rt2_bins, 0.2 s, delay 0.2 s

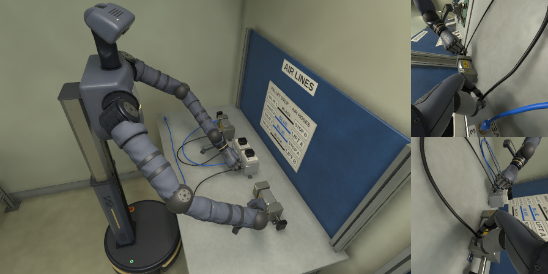R 588 -410 907, 54 2 -84, -3 100 0, 0, tips 16 37 124, 16 53 125, 6 45 64, -10 42 57, -22 41 52. L 579 -121 908, 58 1 -81, -3 100 -1, 0, tips 16 -38 124, 17 -54 126, 6 -45 64, -10 -42 57, -22 -41 52. Base. Camera 176 -910 1854, 21 74 -64, 97 -24 3

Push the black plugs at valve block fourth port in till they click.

0 125 128 130 128 128 127 213 128 126 128 128 130 128 128 128 128 128 128 128 128 128 128 125 127 130 128 128 128 213 128 130 128 128 126 128 128 128 129 128 128 129 128 128 129 128 128 128
